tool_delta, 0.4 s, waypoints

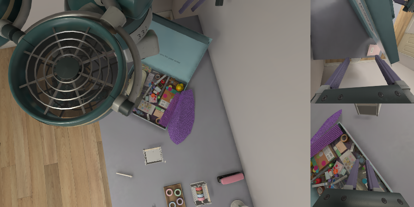R -123 1011 144, 37 89 -26, -89 26 -36, 19. L 158 734 592, -48 88 -6, -75 -44 -49, 80. Camera 1111, 0 98 18, 100 0 0

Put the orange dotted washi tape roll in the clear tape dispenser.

R538448534492492554500 L500500500
